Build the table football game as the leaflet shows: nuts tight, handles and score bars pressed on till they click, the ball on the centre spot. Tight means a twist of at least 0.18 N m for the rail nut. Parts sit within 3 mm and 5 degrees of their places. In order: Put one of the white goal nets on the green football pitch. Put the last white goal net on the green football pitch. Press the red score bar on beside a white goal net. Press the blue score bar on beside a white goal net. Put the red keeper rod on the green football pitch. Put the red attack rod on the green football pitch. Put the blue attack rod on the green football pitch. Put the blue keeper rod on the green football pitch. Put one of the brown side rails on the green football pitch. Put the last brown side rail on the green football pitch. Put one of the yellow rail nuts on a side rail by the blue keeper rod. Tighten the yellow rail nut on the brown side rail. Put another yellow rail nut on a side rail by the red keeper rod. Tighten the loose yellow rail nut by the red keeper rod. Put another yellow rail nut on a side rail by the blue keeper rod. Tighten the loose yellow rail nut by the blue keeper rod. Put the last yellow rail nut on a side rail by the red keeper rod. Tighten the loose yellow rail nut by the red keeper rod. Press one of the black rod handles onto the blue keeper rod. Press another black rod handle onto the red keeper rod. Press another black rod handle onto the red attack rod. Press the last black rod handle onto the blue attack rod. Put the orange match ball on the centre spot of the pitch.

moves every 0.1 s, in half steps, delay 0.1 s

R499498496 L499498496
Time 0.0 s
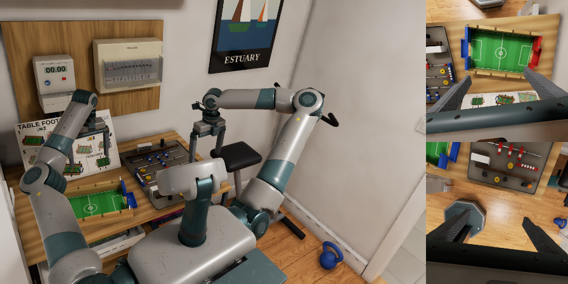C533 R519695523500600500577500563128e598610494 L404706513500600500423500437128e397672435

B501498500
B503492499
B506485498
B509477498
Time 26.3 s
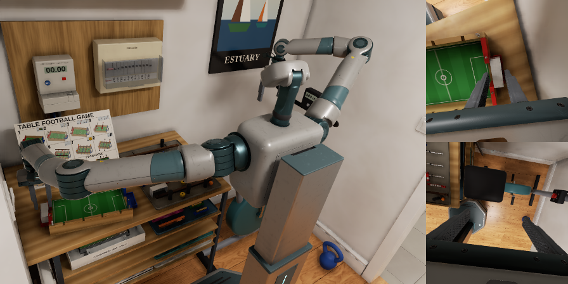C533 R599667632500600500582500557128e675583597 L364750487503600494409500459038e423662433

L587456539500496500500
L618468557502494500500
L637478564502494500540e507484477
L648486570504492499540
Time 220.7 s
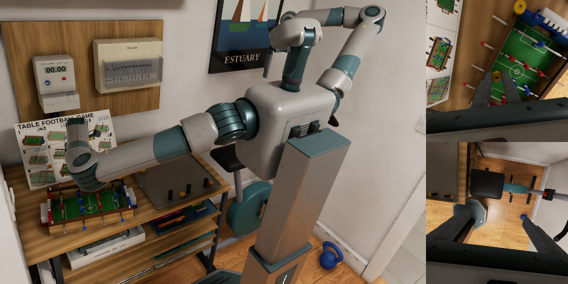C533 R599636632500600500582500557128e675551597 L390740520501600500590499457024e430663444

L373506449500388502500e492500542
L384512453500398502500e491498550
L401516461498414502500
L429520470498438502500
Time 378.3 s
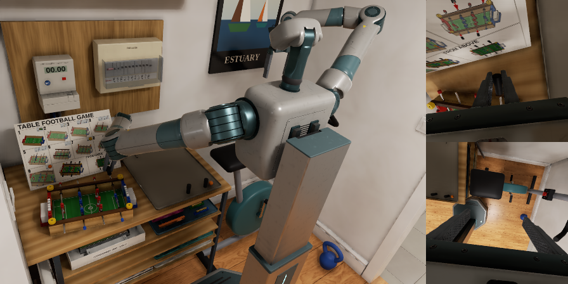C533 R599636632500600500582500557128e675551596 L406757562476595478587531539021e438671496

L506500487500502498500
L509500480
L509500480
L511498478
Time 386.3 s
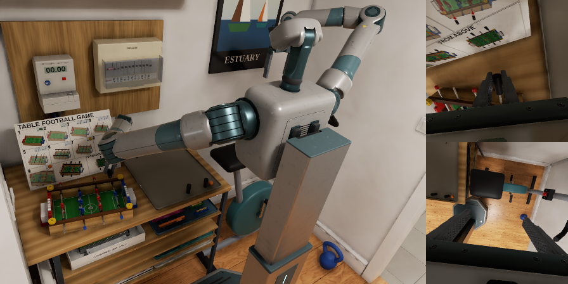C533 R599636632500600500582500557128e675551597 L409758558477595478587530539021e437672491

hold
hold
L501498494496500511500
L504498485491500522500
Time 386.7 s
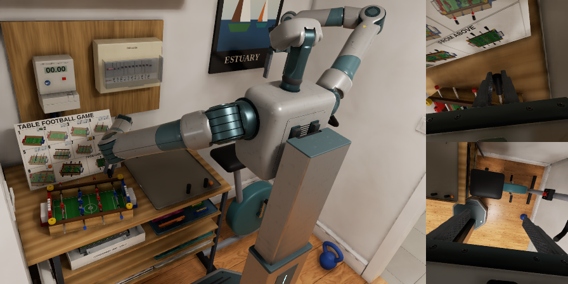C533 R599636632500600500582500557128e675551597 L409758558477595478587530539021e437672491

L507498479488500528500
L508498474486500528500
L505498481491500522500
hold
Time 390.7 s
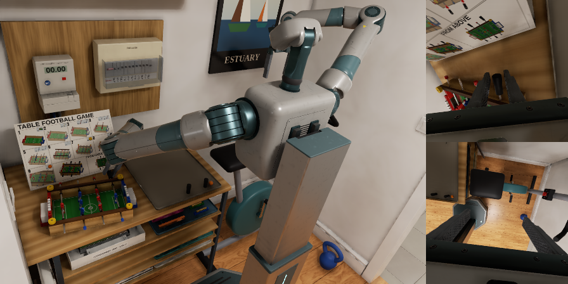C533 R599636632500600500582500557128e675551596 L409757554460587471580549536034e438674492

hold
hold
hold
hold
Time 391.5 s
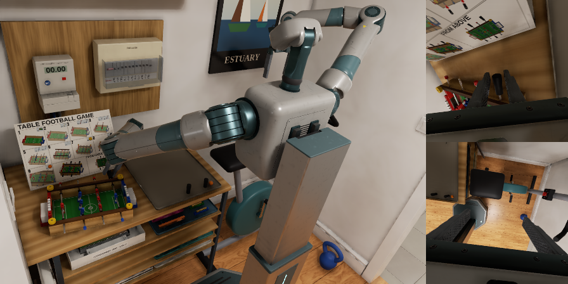C533 R599636632500600500582500557128e675551596 L409757554460587471580549536034e438674492

hold
hold
hold
hold
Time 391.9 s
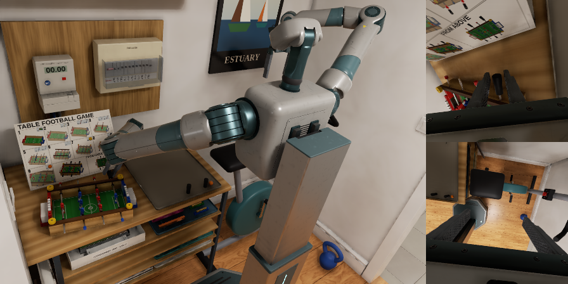C533 R599636632500600500582500557128e675551596 L409757554460587471580549536034e438674492

hold
hold
hold
hold
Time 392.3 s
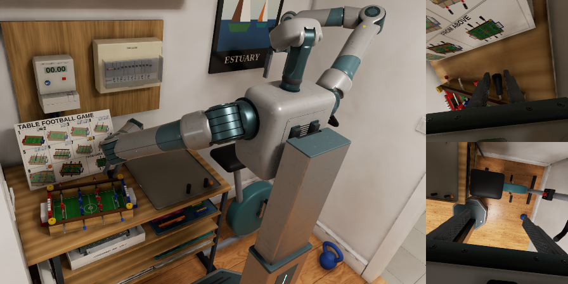C533 R599636632500600500582500557128e675551596 L409757554460587471580549536034e438674492

hold
hold
hold
hold
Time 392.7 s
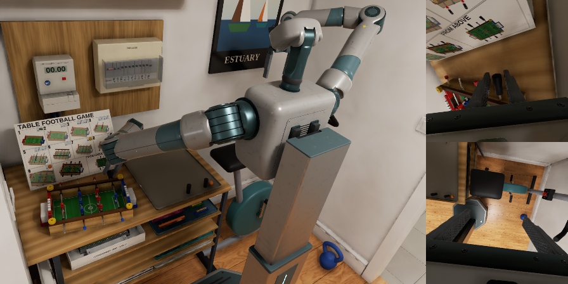C533 R599636632500600500582500557128e675551596 L409757554460587471580549536034e438674492

hold
hold
hold
hold
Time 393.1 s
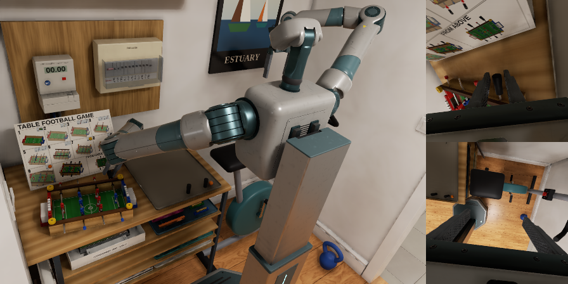C533 R599636632500600500582500557128e675551596 L409757554460587471580549536034e438674492

hold
hold
hold
hold
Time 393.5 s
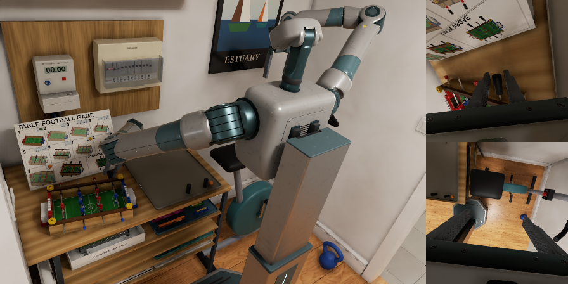C533 R599636632500600500582500557128e675551596 L409757554460587471580549536034e438674492

hold
hold
hold
hold
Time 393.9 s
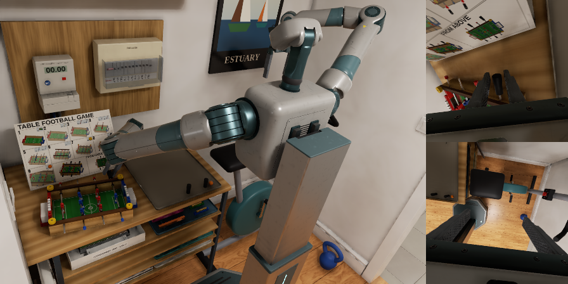C533 R599636632500600500582500557128e675551596 L409757554460587471580549536034e438674492

hold
hold
hold
hold
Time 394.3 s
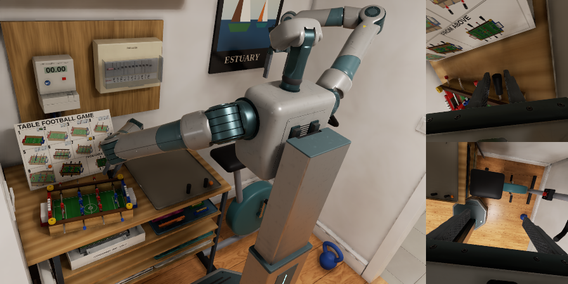C533 R599636632500600500582500557128e675551596 L409757554460587471580549536034e438674492

hold
hold
hold
hold
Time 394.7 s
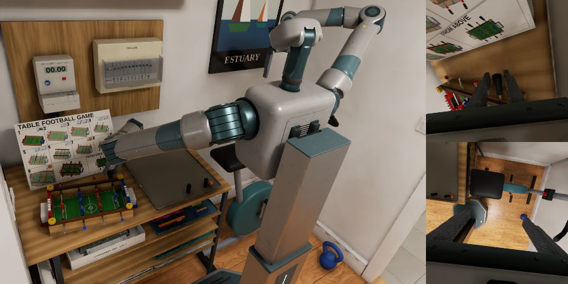C533 R599636632500600500582500557128e675551596 L409757554460587471580549536034e438674492

hold
hold
hold
hold
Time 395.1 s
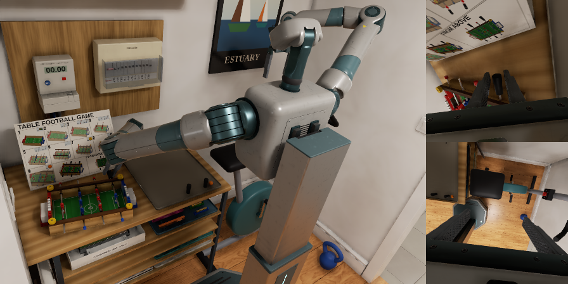C533 R599636632500600500582500557128e675551596 L409757554460587471580549536034e438674492

hold
hold
hold
hold
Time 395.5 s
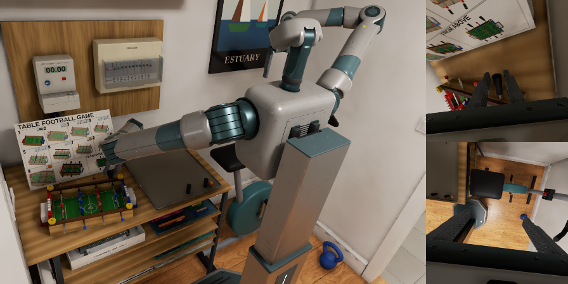C533 R599636632500600500582500557128e675551596 L409757554460587471580549536034e438674492

hold
hold
hold
hold
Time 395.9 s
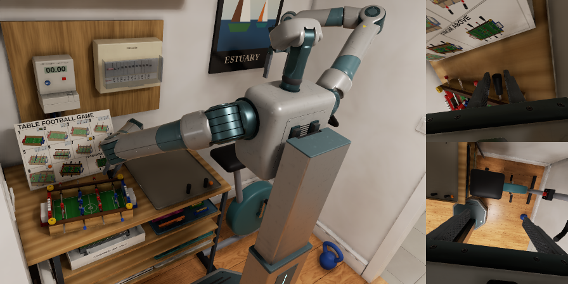C533 R599636632500600500582500557128e675551596 L409757554460587471580549536034e438674492

hold
hold
hold
hold
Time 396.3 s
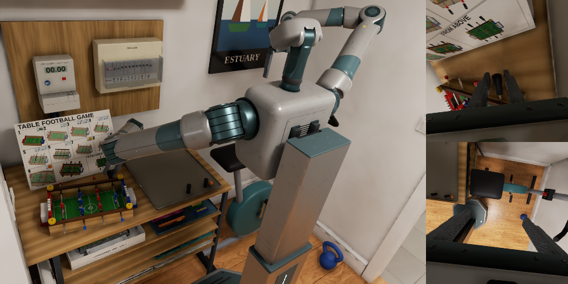C533 R599636632500600500582500557128e675551596 L409757554460587471580549536034e438674492

hold
hold
hold
hold
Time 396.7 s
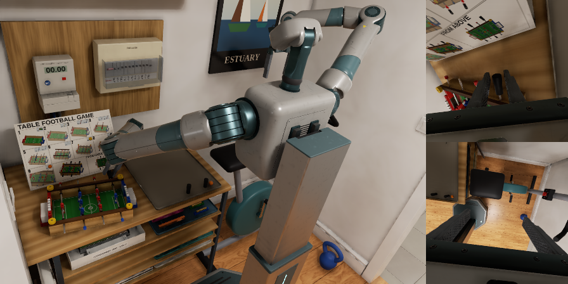C533 R599636632500600500582500557128e675551596 L409757554460587471580549536034e438674492

hold
hold
hold
hold
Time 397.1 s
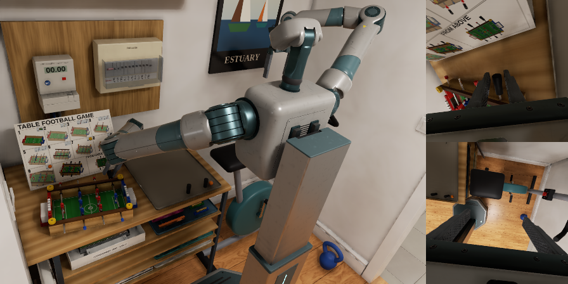C533 R599636632500600500582500557128e675551596 L409757554460587471580549536034e438674492

hold
hold
hold
hold
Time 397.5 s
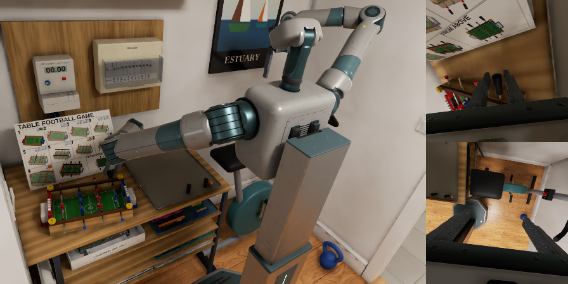C533 R599636632500600500582500557128e675551596 L409757554460587471580549536034e438674492

hold
hold
hold
hold
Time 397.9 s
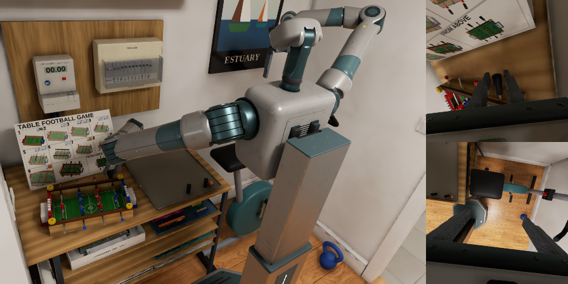C533 R599636632500600500582500557128e675551596 L409757554460587471580549536034e438674492

hold
L508484501
L517468505
L528448508
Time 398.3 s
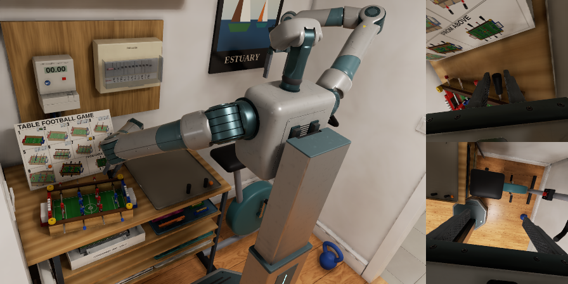C533 R599636632500600500582500557128e675551596 L410756554460587471580549535034e438673492

L540438508504500499500
L562442507516506502500
L585452503531512503500
L613466497545520503500
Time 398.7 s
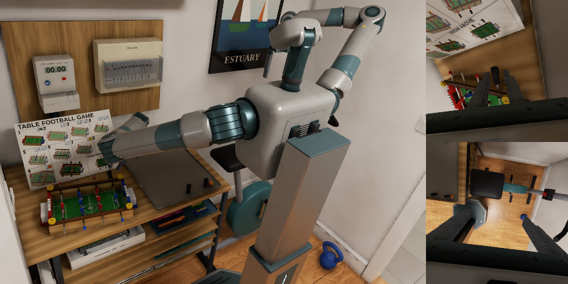C533 R599636632500600500582500557128e675551596 L417747556459588476580547536034e436671490

L633474494559524503506
L650482491569528504500e501532374
L662486489577532502500e514540368
L670490490579534502500
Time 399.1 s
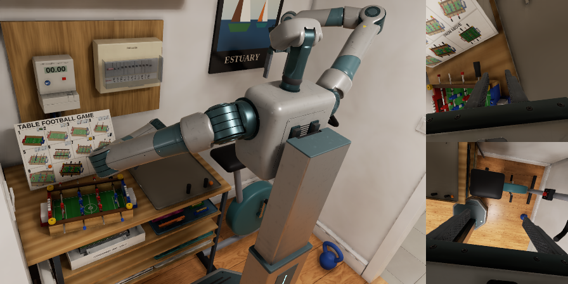C533 R599636632500600500582500557128e675552596 L438743556455589511584537539040e434674473

L672492490581534500500
L668492488581534500500
L662494487579532498500
L655494484575530499500
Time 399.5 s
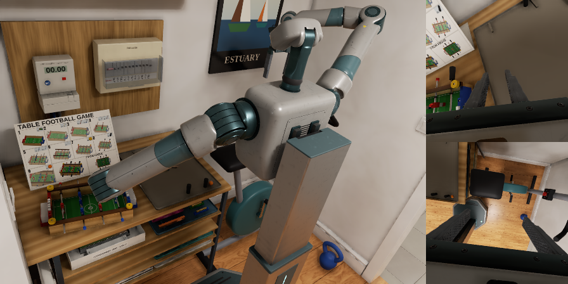C533 R599636632500600500582500557128e675552597 L465743555460573556591522536040e439682452

L647498483570530497500
L643502480568530498500
L636510479566528498500
L634518477562528498500
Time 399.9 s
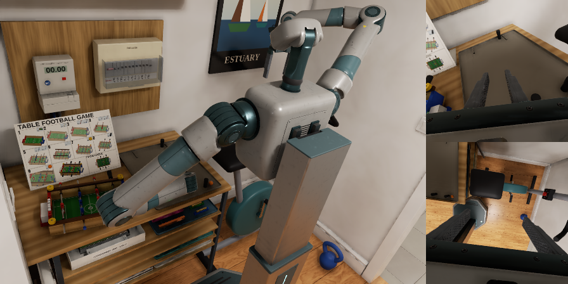C533 R599636632500600500582500557128e675551597 L487742553472545585596508528040e450690436

L616526478552524498500
L586530481536518498500e550538486
L551526488522512499500
hold
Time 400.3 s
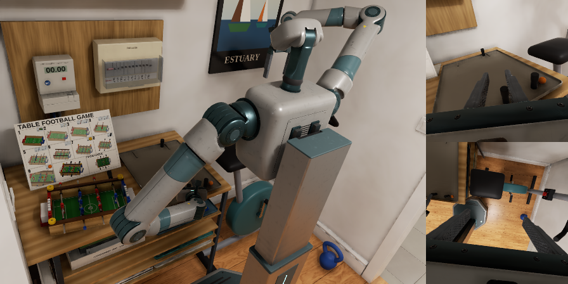C533 R599636632500600500582500557128e675551597 L505746550483520596598500518040e462699428

L508506497504502499500
hold
hold
hold
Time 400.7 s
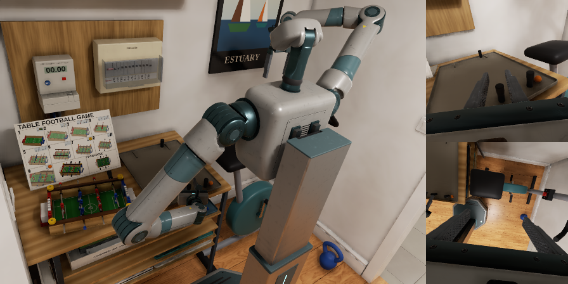C533 R599636632500600500582500557128e675552597 L506748549484517597599500516040e464700428

hold
hold
hold
hold
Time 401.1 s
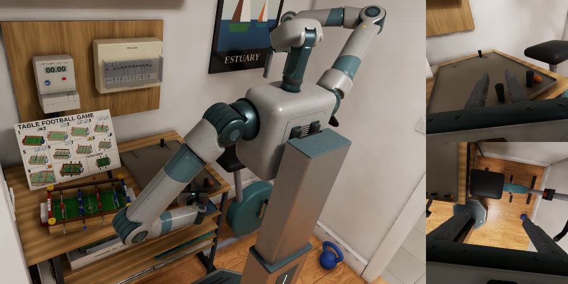C533 R599636632500600500582500557128e675552597 L507748549484517597599500516040e464700428

hold
L502510502
L503522504
L503534504
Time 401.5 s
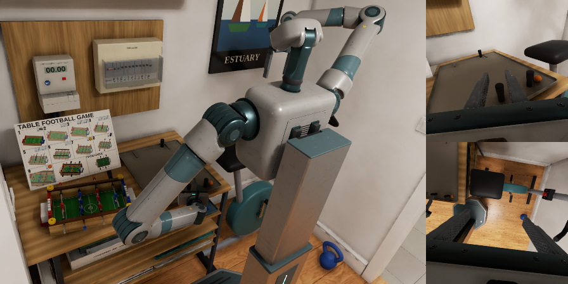C533 R599636632500600500582500557128e675552597 L507749550484517597599500516040e464700429

L502540502
L502538498
L502532498
L500520498
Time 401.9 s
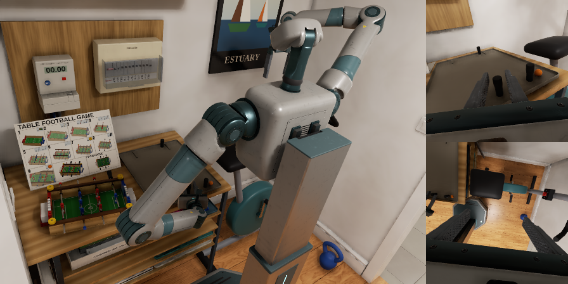C533 R599636632500600500582500557128e675552597 L507755550484517597599500516040e466703430

L500510498
hold
L500500498500500500461
hold
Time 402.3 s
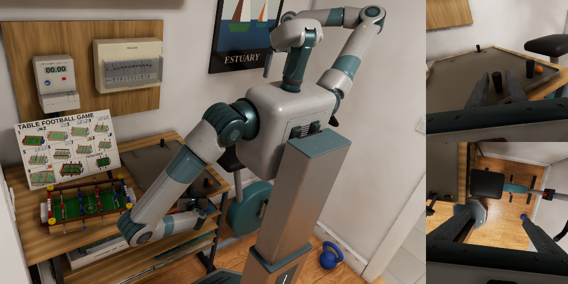C533 R599636632500600500582500557128e675552597 L507757550484517597599500516039e467703431

hold
hold
hold
hold
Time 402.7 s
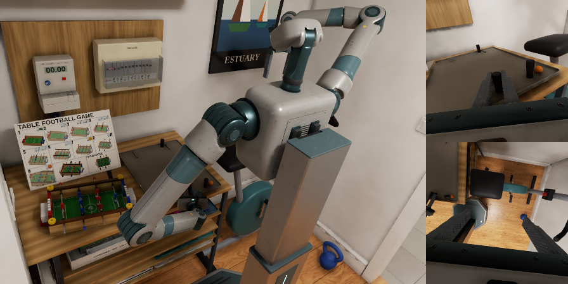C533 R599636632500600500582500557128e675552597 L507757550484517597599500516021e467703431

hold
hold
hold
hold
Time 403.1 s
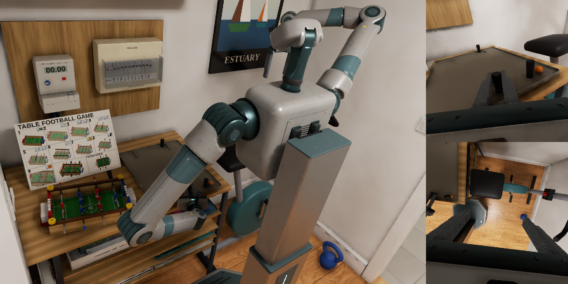C533 R599636632500600500582500557128e675552597 L507757550484517597599500516021e467703431

hold
hold
hold
hold
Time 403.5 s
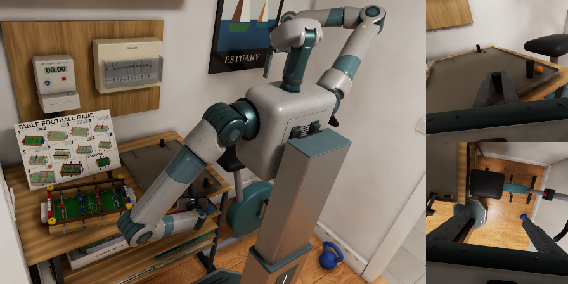C533 R599636632500600500582500557128e675552597 L507757550484517597599500516021e467703431

hold
hold
hold
hold
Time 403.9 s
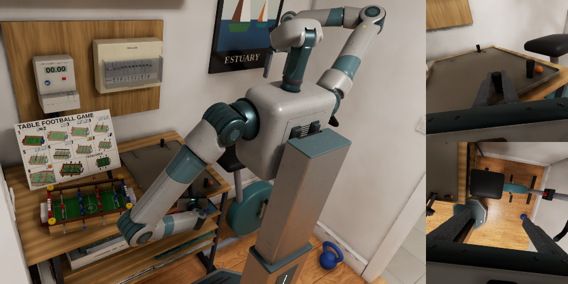C533 R599636632500600500582500557128e675552597 L507757550484517597599500516021e467703431

hold
hold
hold
hold
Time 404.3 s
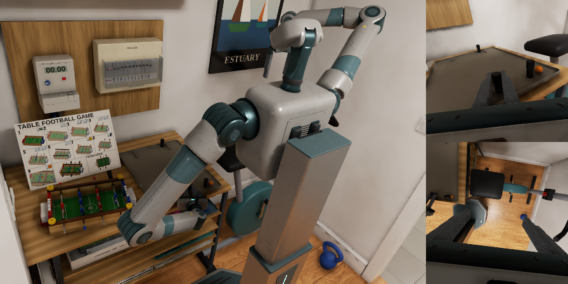C533 R599636632500600500582500557128e675552597 L507757550484517597599500516021e467703431

hold
hold
hold
hold
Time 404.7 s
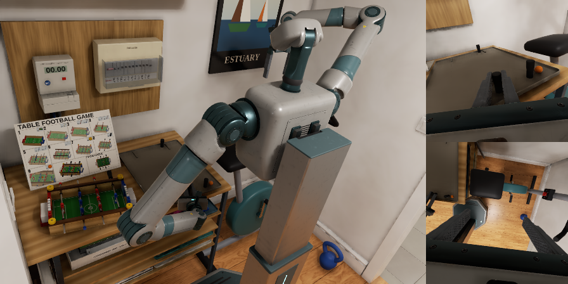C533 R599636632500600500582500557128e675552597 L507757550484517597599500516021e467703431

Le511502490
Le519504479
Le528506471
L500488498
